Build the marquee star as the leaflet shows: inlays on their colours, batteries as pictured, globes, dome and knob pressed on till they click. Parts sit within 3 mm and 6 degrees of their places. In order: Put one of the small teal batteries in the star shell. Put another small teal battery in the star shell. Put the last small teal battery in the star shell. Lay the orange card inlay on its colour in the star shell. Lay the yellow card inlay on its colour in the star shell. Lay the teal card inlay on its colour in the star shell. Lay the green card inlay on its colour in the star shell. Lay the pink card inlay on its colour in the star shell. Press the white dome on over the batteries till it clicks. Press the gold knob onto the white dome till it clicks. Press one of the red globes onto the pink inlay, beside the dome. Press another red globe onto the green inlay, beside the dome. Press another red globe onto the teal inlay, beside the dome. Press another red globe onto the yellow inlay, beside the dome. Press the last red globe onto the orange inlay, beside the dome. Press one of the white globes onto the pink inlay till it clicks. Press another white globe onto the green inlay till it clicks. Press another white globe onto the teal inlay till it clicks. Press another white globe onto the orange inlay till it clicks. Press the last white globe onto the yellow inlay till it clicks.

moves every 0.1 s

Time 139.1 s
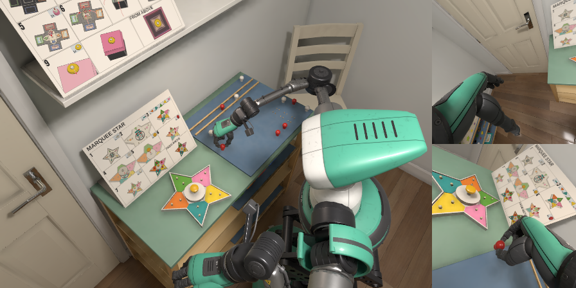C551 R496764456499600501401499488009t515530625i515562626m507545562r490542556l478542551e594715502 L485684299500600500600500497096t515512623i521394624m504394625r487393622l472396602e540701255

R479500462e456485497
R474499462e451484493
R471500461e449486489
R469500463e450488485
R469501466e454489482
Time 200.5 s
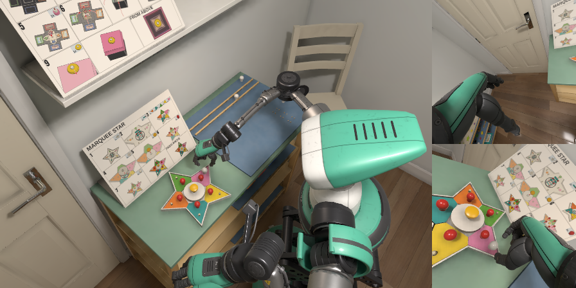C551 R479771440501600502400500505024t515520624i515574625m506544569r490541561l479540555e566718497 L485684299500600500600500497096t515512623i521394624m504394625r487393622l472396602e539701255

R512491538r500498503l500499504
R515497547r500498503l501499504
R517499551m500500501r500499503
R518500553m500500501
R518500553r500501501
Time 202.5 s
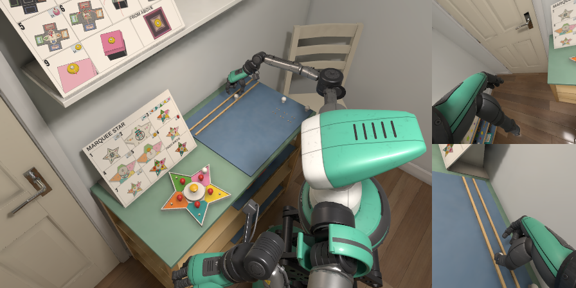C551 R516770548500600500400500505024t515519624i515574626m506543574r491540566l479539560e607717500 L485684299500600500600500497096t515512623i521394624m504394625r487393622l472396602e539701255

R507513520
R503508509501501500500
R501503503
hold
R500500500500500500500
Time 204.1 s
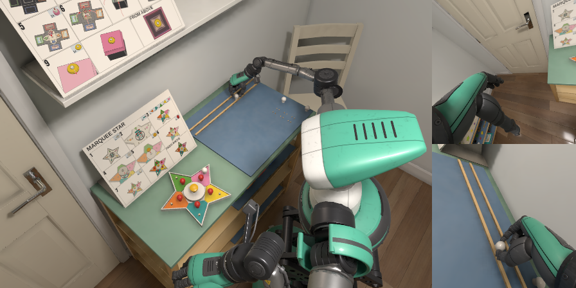C551 R518780553500600500400500505010t515527624i515562626m507543574r491540566l479539560e604718501 L485684299500600500600500497096t515512623i521394624m504394625r487393622l472396602e539701255

Rt500503499i500494498
Rt501507498i502490497m500500498r500500498l500501498
Rt501511497i502487496m500500497r500500497l500500497
R500499500m500500497l501500497
R500494499t501512497i502488496m500500497r500500497l501500497
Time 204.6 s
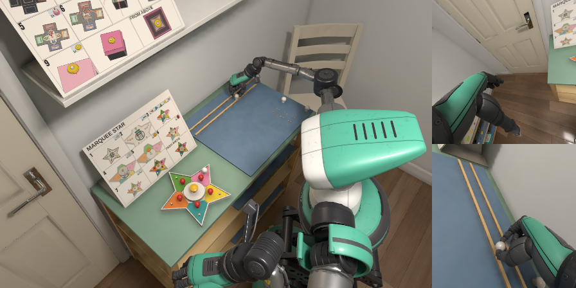C551 R518780553500600500400500505009t515528624i516560625m507544571r491540563l479539557e604718501 L485684299500600500600500497096t515512623i521394624m504394625r487393622l472396602e539701255

R498487496m500500497r499500497
R494475487m500500497l500500498
R489466477500499500500m500500497r500500497l500500498
R484465467500498499500
R480470458500498499500m500500497r500501497l500501498
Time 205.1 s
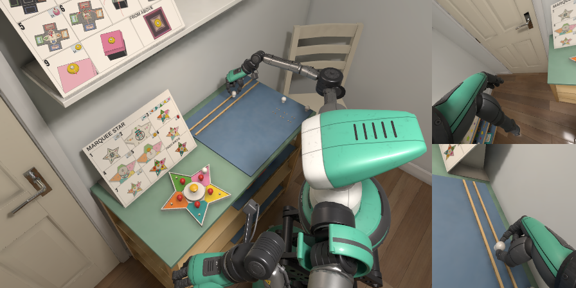C551 R512766542501600501400501504009t515528624i516560626m507544567r490540558l479540553e607717500 L485684299500600500600500497096t515512623i521394624m504394625r487393622l472396602e539701255

R478481454500498500500
R477492453499498500500m500500497l500501499
R476498453499498499500
R476499454500498499500t502512497m500501498r500501499l500501499
R476499454500498500500
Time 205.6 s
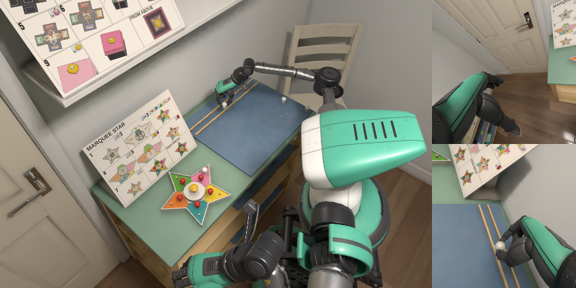C551 R499762517501600501400501500009t515528624i516560626m507545563r490541557l478541551e605716501 L485684299500600500600500497096t515512623i521394624m504394625r487393622l472396602e539701255

R476500453499498500500
R476500453499498500500r499502499
R475500454500498500500
R475500454500498500500e474499502
R475500454500498499500e471497501
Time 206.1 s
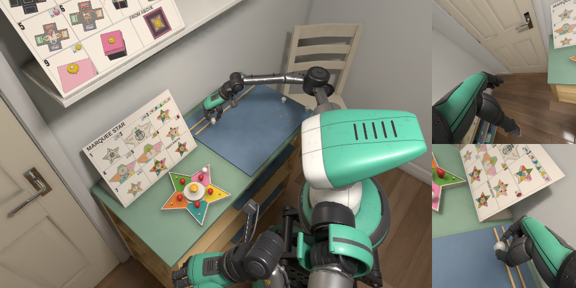C551 R486762492502600500400502497009t515528624i516560626m507545563r490543556l478542551e594717502 L485684299500600500600500497096t515512623i521394624m504394625r487393622l472396602e540701255

R475499455500498500500e468496499
R475500455500498500500e465497497
R474500455500498500500
R474500455500498500500
R474500455500498500500
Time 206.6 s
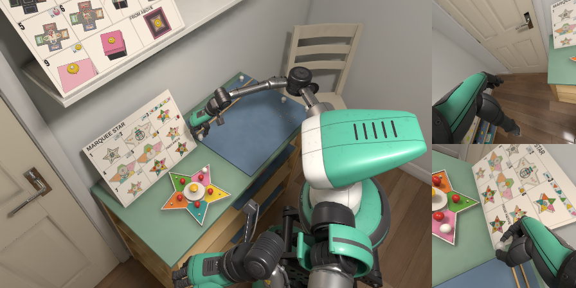C551 R473762470503600501400503494009t515528624i516560626m507545563r490543556l478542551e576715500 L485684299500600500600500497096t515512623i521394624m504394625r487393622l472396602e540701255

R473499455500498500500
R473500456500498500500e460496485
R473500456500498500500e460495482
R473499456500498500500e461496479
R473499456
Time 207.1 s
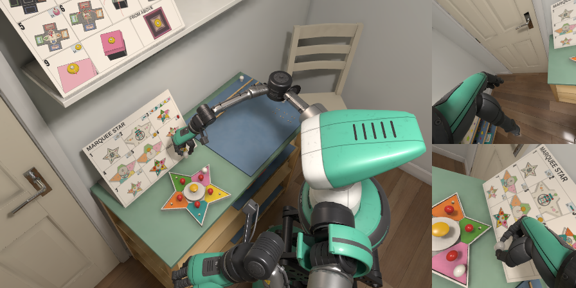C551 R457762444504600501401504490009t515528624i516560626m507545563r490543556l478542551e554714491 L485684299500600500600500497096t515512623i521394624m504394625r487393622l472396602e539701255

R475502460500499500500
R478506466500498500500
R484509476
R490511485
R496508493
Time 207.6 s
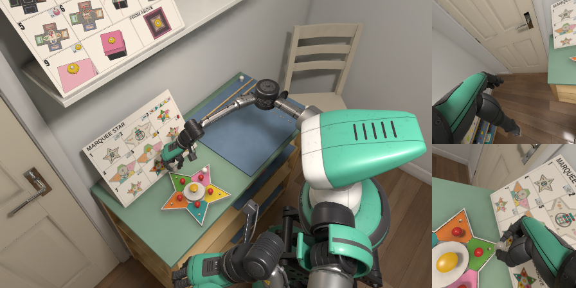C551 R448766431505600501401505488009t515528624i516560626m507545563r490543556l478542551e541715481 L485684299500600500600500497096t515512623i521394624m504394625r487393622l472396602e540701255

hold
hold
hold
R501509501500500503500
R501519502501500505500
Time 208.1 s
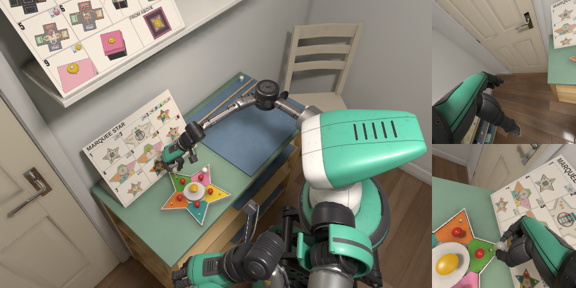C551 R447769430501600501401502488009t515528624i516560626m507545563r490543556l478542551e541716481 L485684299500600500600500497096t515512623i521394624m504394625r487393622l472396602e540701255

R501522502e503506503
R501518500e500504500
R500515500e500504500
R500511500
R500508500
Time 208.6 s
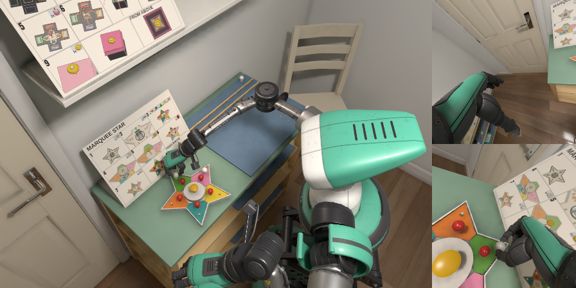C551 R447778431500600502401500488009t515528624i516560626m507545563r490543556l478542551e541719481 L485684299500600500600500497096t515512623i521394624m504394625r487393622l472396602e539701255

R501505500
Rt503512497
hold
hold
R500501500t503520494i503481493m500500501r500500501
